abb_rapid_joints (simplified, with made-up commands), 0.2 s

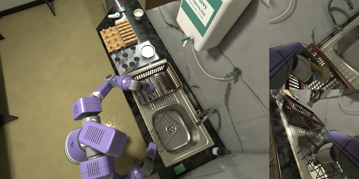R joints 31 27 4 132 61 -86 -24, 427 -150 971, 22 18 -96, 57 77 28, 0, tips 20 49 124, 24 56 127, 5 42 121, -10 44 55. L joints 73 46 -23 121 46 -101 38, 520 236 1086, 8 0 -100, -100 0 -8, 13, tips 15 -32 124, 24 -62 125, 6 -59 124, -11 -43 55. Torso joints 448. Base. Camera 317 -159 2293, 7 35 -94, 97 -26 -2
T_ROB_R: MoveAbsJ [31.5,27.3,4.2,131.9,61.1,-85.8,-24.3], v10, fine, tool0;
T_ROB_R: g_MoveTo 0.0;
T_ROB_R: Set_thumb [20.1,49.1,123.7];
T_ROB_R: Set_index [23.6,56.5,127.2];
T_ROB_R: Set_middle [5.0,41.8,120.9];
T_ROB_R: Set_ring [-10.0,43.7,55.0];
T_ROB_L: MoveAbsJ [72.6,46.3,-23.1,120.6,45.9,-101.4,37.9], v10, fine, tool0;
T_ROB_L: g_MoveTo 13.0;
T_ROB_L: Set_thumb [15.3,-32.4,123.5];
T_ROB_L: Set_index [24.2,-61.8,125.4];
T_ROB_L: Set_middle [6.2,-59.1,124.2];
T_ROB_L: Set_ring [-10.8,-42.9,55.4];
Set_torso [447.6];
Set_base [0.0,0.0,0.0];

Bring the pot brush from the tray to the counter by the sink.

T_ROB_R: MoveAbsJ [31.6,27.1,4.1,131.7,61.0,-85.4,-24.6], v400, fine, tool0;
T_ROB_R: Set_thumb [19.8,78.9,107.5];
T_ROB_R: Set_index [18.1,28.6,114.1];
T_ROB_R: Set_middle [5.0,36.9,117.8];
T_ROB_R: Set_ring [-9.8,42.6,55.7];
T_ROB_L: MoveAbsJ [72.5,46.2,-23.1,120.1,45.9,-101.1,37.6], v300, fine, tool0;
T_ROB_L: g_MoveTo 0.3;
T_ROB_L: Set_thumb [18.1,-52.7,116.4];
T_ROB_L: Set_index [21.3,-47.1,119.6];
T_ROB_L: Set_middle [6.0,-53.1,121.2];
Set_base [-57.8,10.9,-2.8];
